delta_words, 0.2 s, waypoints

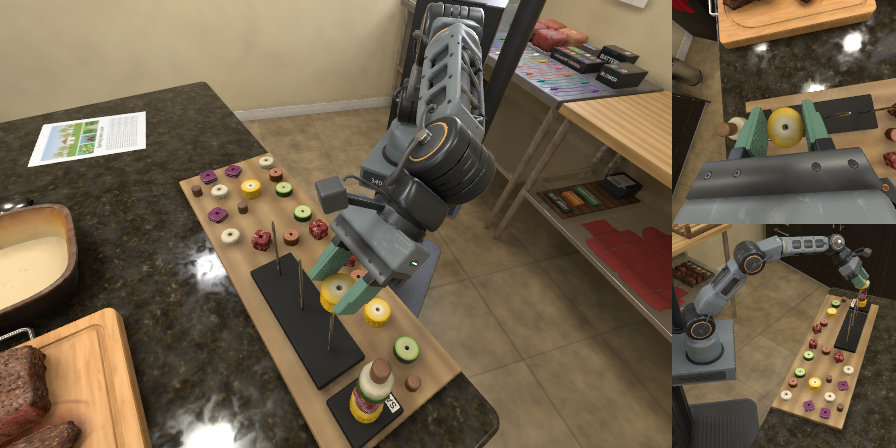R 17 332 203, -59 70 -40, -56 0 83, 43. Base. Camera 552, 4 74 68, 100 -5 0

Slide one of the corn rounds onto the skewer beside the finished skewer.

R left 6 down 4 near 3 tipaway 0 close 2 B500500500
